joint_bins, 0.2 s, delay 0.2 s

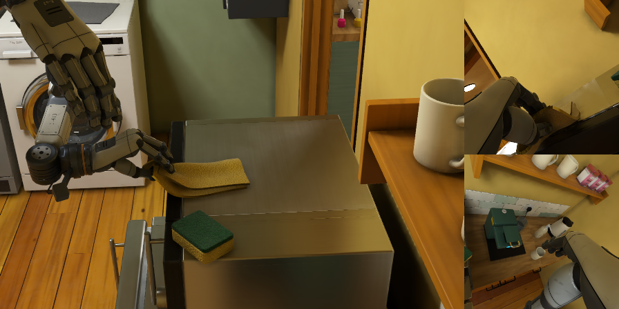R joints 110 13 -83 100 -106 96 -95, 436 43 327, 0 0 -100, 100 0 0, 96, tips 15 -12 123, 21 106 124, 4 106 125, -13 107 122, -28 104 102. L joints -21 31 -43 112 -81 -102 105, 296 289 40, 49 63 -60, -35 -49 -80, 4, tips 15 -35 125, 21 -55 126, 4 -53 126, -13 -47 122, -27 -49 109. Torso joints 926. Camera 1088 -380 700, -58 63 -52, 74 67 -2

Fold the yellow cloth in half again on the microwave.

128 128 128 128 128 128 128 255 128 128 128 128 128 128 128 128 128 128 128 128 128 128 128 128 132 148 155 168 130 103 0 128 128 128 128 128 128 128 128 128 128 128 128 128 128 128 128
